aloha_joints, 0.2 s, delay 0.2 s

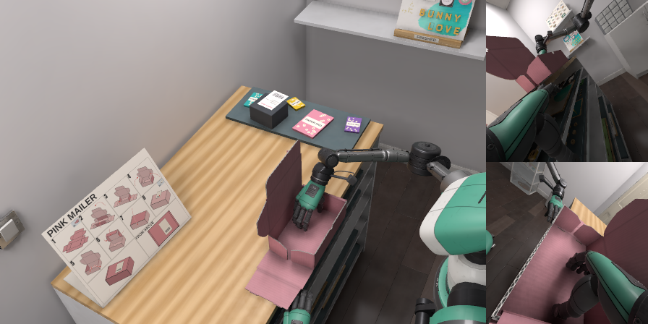R joints 70 60 -51 97 98 -73 -41, 539 -220 876, 2 0 -100, 34 94 1, 79, tips 15 0 124, 21 94 125, 4 94 125, -13 94 121, -27 92 108. L joints 68 58 -80 95 145 -44 -92, 483 93 765, 4 -51 -86, -7 86 -51, 96, tips 15 36 106, 21 -130 106, 4 -130 108, -13 -131 105, -31 -125 83. Torso joints 173. Base. Camera 297 831 2173, 30 -66 -69, -94 -33 -8
[1.195, 1.007, -1.397, 1.651, 2.536, -0.773, -1.604, 1.00, 0.015, 0.036, 0.106, 0.021, -0.130, 0.106, 0.004, -0.130, 0.108, -0.013, -0.131, 0.105, -0.031, -0.125, 0.083, 1.219, 1.041, -0.883, 1.694, 1.719, -1.266, -0.724, 0.82, 0.015, 0.000, 0.124, 0.021, 0.094, 0.125, 0.004, 0.094, 0.125, -0.013, 0.094, 0.121, -0.027, 0.092, 0.108, 0.173, 0.000, 0.000, 0.000]

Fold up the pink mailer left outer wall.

[1.204, 0.981, -1.396, 1.625, 2.526, -0.773, -1.589, 1.00, 0.015, 0.036, 0.106, 0.021, -0.130, 0.107, 0.004, -0.130, 0.109, -0.013, -0.130, 0.105, -0.031, -0.125, 0.083, 1.203, 1.028, -0.901, 1.670, 1.707, -1.263, -0.739, 0.80, 0.016, 0.004, 0.125, 0.021, 0.093, 0.125, 0.003, 0.096, 0.128, -0.013, 0.093, 0.121, -0.027, 0.095, 0.107, 0.171, 0.000, 0.000, 0.000]
